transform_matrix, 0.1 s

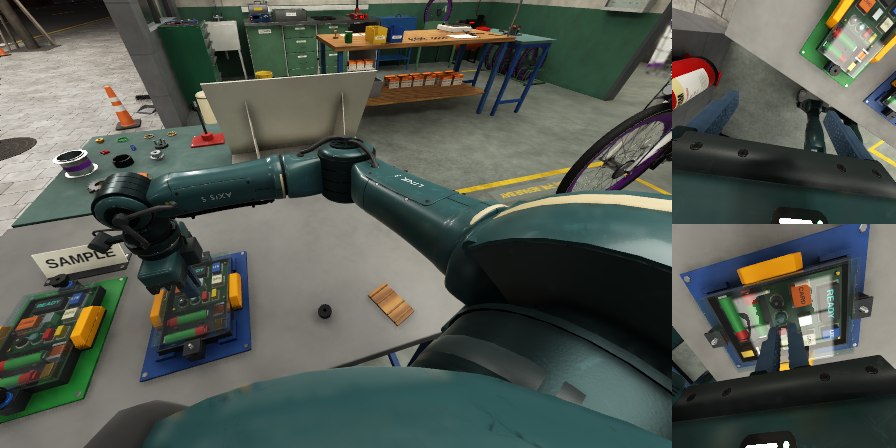R 464 16 64, 0 -1 -100, 94 -35 0, 11. L 421 416 237, 0 0 -100, 0 -100 0, 110. Base. Head -37 44. Camera 95 -49 479, 58 -43 -69, -60 -80 0
right matrix: 0.351 0.936 -0.004 0.464 0.936 -0.351 -0.005 0.016 -0.006 -0.002 -1.000 0.064; gripper: 0.011
left matrix: 1.000 0.000 0.000 0.421 0.000 -1.000 0.000 0.416 0.000 0.000 -1.000 0.237; gripper: 0.110
base: 0.000 0.000 0.000
head: -0.640 0.768

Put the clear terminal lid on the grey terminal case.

right matrix: 0.347 0.938 -0.003 0.464 0.938 -0.347 -0.005 0.016 -0.006 -0.001 -1.000 0.060; gripper: 0.000
